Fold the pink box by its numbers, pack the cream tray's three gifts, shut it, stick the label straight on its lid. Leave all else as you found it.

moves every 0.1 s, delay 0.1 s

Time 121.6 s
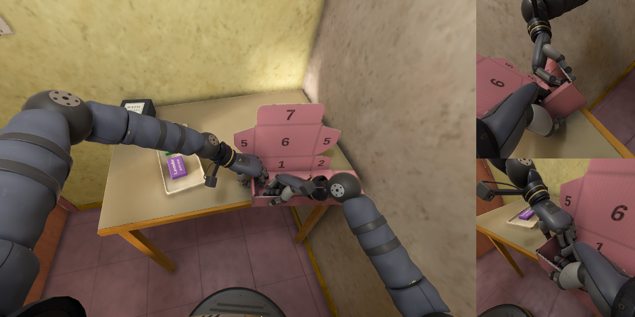C553 R526652324449582475460503592000t516540624i524555625m504551625r488547621l472551609e594627243 L514656340517598500402517504016t516466622i521435625m504435625r488436621l472436609e426564318 E503552

L501501501500500500500t501475490i499519493
hold
hold
R500500500500500500500
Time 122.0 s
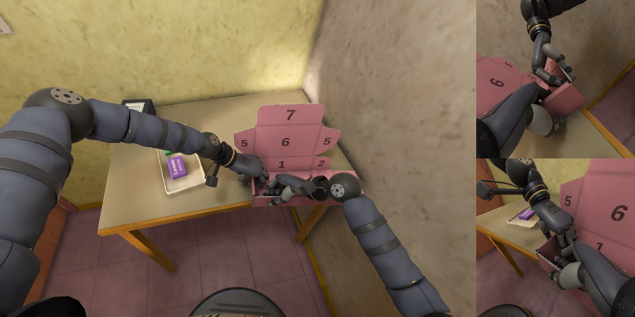C553 R526652324449582475460503592000t516540624i524555625m504551625r488547621l472551609e594627243 L514656340517599499402517504016t516466622i521435625m504436624r488437622l472436609e427564318 E503552

Ri495482492
hold
hold
Ri503485493m502491495r500498499 Lt500475490r501505498
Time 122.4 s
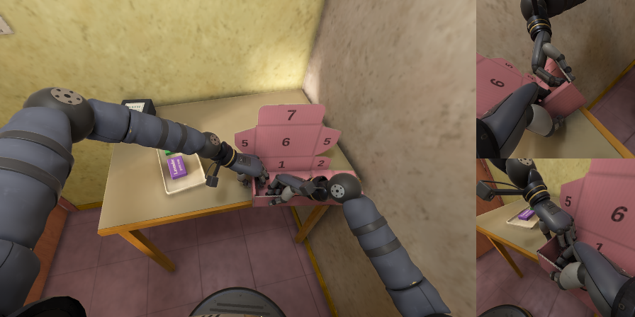C553 R526652324449582476461503592000t513541623i516555624m503552625r488547621l472551609e594627243 L514656340517599499402517504016t516466622i521435625m504436624r487437622l472436609e427564318 E503552

hold
R500500500500500500500
Rt500532483i501484493m500492497r501500500
L500501500
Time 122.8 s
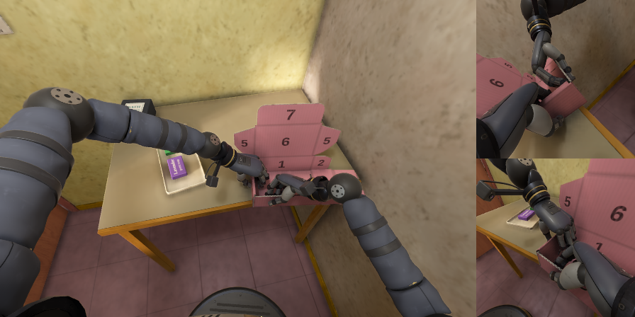C553 R526652324449583476461502592000t514541623i518555624m505553626r488547621l472551609e594627242 L514656340517599499402517504015t516466622i521435625m504436624r488437621l472436609e427564318 E503552

hold
Rt499526487i502486494m500493497r500498499
Rt499510496i501495498m500497499r500499500
Rt500499500i500501500m500501500r500501500l500501500
Rt500498500i499502500m500502500r500502500l500502500
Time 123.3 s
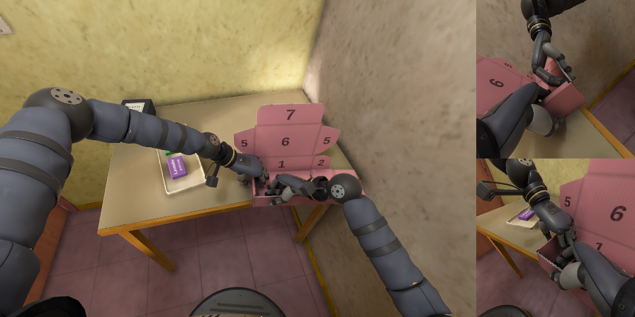C553 R526652324449583476461502592000t514540624i518556624m505552626r488547621l472551609e594627242 L514656340517599500402517504015t516466622i521435625m504436624r488437621l472436609e427564318 E503552

Rt500498499i499503500m500504500r500504500l500504500
Rt500498499i499505500m501505500r500505500l500505500 Lt500476490i499520492m500509496r500504499
Rt500492500i501508500m500511500r500512501l500512500
Rt500491501i502506501m500509500r500510500
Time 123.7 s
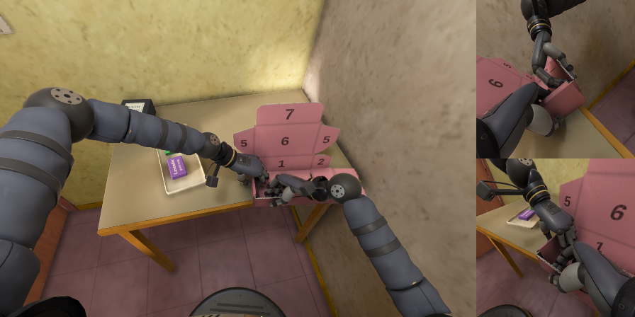C553 R526652324449583476461503592011t514534623i518561624m505559625r488555621l473559609e594627242 L514656340517599500402517504015t516465622i520435625m504436624r488437621l472436609e427564318 E503552

Rt501494501i501503501m499505500r500509500
Rt501498501i502500501r499506500l500504500
Ri502500500
R498499500499502495500t500501500
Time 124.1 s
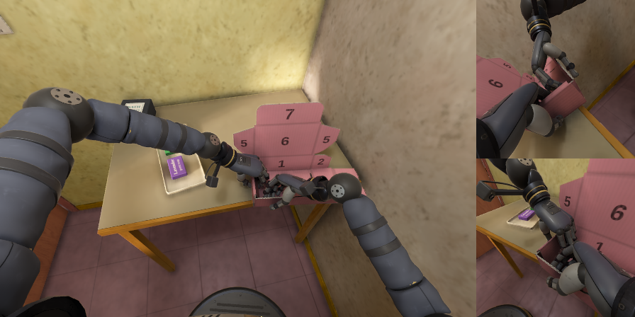C553 R526652324449582476461503592021t515528625i521564625m504565625r487565621l473567609e594627242 L514656340517599500402517504015t516465622i519435625m504436624r488437621l472436609e427564318 E503552

R496498499499506489500 Lt500477491
R495496499499509485500
R496495500500510484500
R496494500500510485500
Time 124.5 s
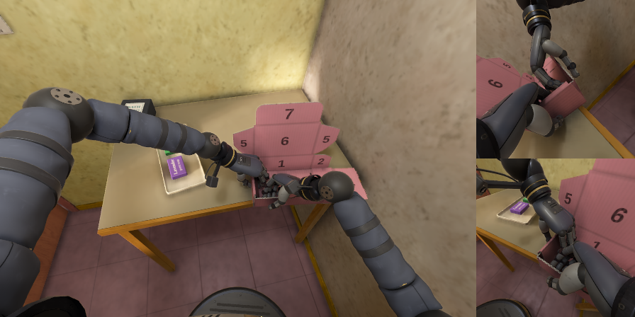C553 R525651324463591480473510596021t515529624i521565625m504565625r487565621l473567609e590628245 L514656340517599500402517504015t516466622i519435625m504436624r488437621l472436609e427564318 E503552

R496492499501510486500
R493483499504508489500
R489474499507506492500 L499501501
R483472498508505496500 L494501501
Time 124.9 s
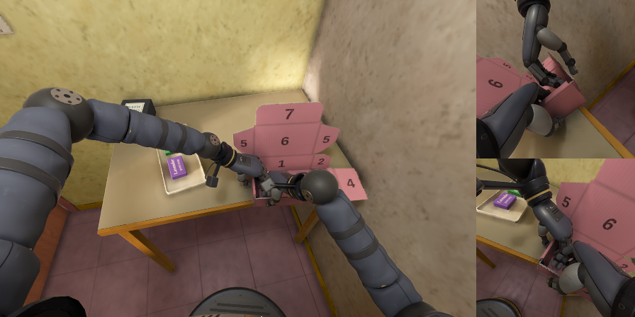C553 R523646323476596487486509599021t515529624i521565625m504565625r487565621l473567609e586630248 L514656340517599500402517504015t516466622i519435625m504436624r488437621l472436609e427564318 E503552

R476475499509504499500 L486501502501501500500
R469484500508503501500 L477501503501503500500t499478491i501520492m501509495r500504499
R464493501506502503500e481503506 L470502504500504499500
R461498501506502504500e489499511 L467502504500505499500
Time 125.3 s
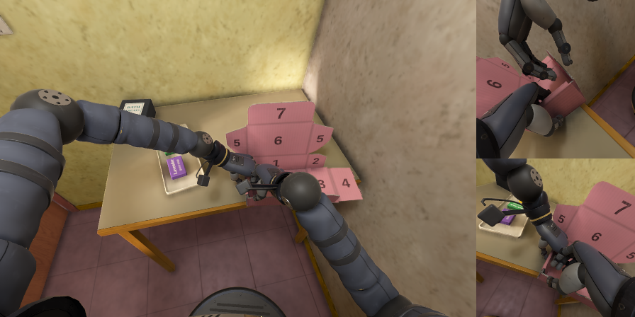C553 R512637324476597501492497600021t515529624i521565625m504565625r487565621l473567609e577631251 L508656341517598500402517507014t516465622i521435625m504436624r487437622l472436609e423564317 E503552

R462498502506503504500e494497517 L466502504500505500500
R462498502506503505500e493496520 L466502504500504501500
R462498502506503505500e487498515 L466503504500504500500
R466501501505503504500e482501505 L469503504500504500500
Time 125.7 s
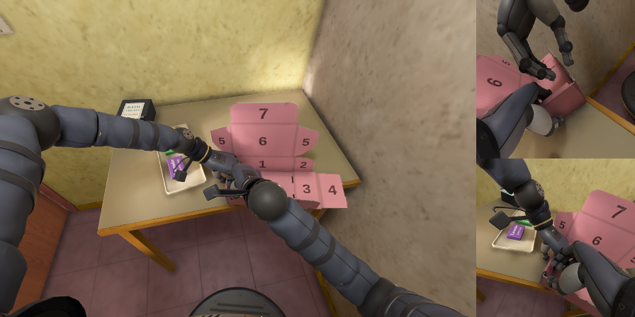C553 R495636325470595510497488599021t515529624i521565625m504565625r487565621l473567609e573630258 L494656342517598499402517513014t516465622i522436625m505436624r487437622l472436609e413564314 E503552

R471504500504502503500 L474503503500503500500m500509496r501505498
R482506500503501502500 L482503502500502501500
R493507501 L491503501
R499505501
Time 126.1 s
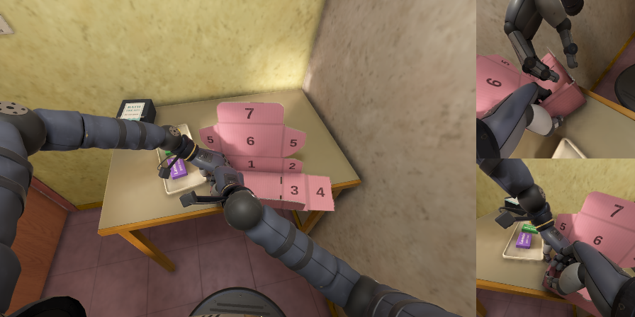C553 R484638325467593517500482598021t515529624i521565625m504565625r487565621l473567609e566631258 L485657343518598498403518518014t516465622i522436625m504436624r488437621l472436609e408565311 E503552

hold
hold
R501501500500502500500 L499503500500500503500
R503502500500503500500 L500503500500500506500t498486495i499513495m500507497r500504499
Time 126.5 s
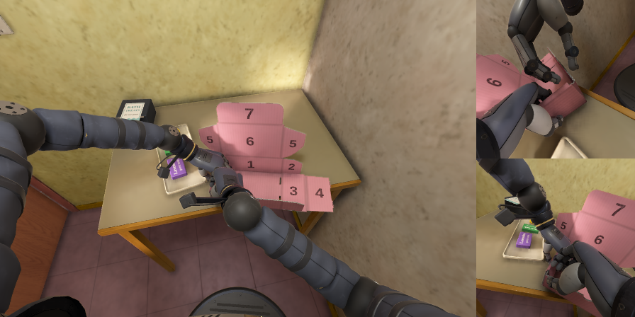C553 R484638325467593517501482598021t515529624i521565625m504565625r487565621l473567609e566632257 L485657343516599498403516518014t516465622i522436625m504436624r488437621l472436609e409564311 E503552

R504504500500503500500 L500503500501500507500t498491498i499510497m500506498r500503499
R503505501 L500503500501500505500t498494499i499508497m500505498
R501507501500502500500 L499503501501500503500t498496499i500507498m501504498r500502499
R500509501 L498503501t499496499i500506498m501503498r500501500
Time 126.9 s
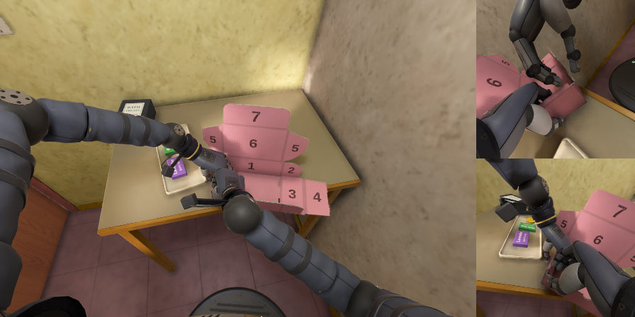C553 R485640325467593518504482598021t515529624i521565625m504565625r487565621l473567609e565632256 L485657343509600499402509518016t515467623i521435625m504436624r487437621l472436609e411561313 E503552

R500510500 L498503501500500501500t499497499m500502499
R500513500 Lt499498499r500501500
R500515500 Lt499499500m500502500
R500516500i499501501 Li500505499
